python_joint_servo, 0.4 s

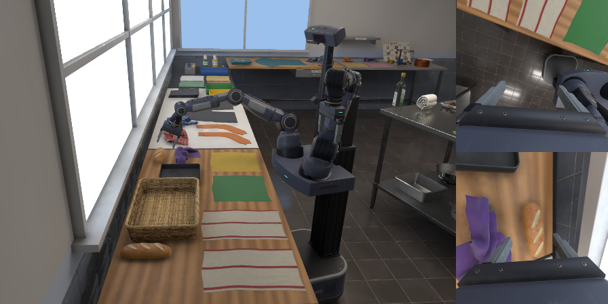R joints 11 60 3 37 -26 57 -81, 743 -361 101, 39 -9 -92, 89 -22 40, 85. L joints 54 -20 12 83 -11 102 -45, 209 441 394, 0 0 -100, 0 -100 0, 110. Torso joints 490. Base. Camera 1036 1662 905, -29 -87 -39, -95 31 2
right.servo_j([0.184, 1.052, 0.048, 0.647, -0.455, 0.987, -1.410])
right.gripper.move(0.085)
left.servo_j([0.939, -0.343, 0.214, 1.453, -0.191, 1.784, -0.792])
left.gripper.move(0.110)
torso.move(0.490)
base.move(0.000, 0.000, 0.000)

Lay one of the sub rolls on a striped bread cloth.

right.servo_j([0.207, 1.022, 0.051, 0.692, -0.452, 0.966, -1.424])
base.move(0.008, 0.011, 0.000)
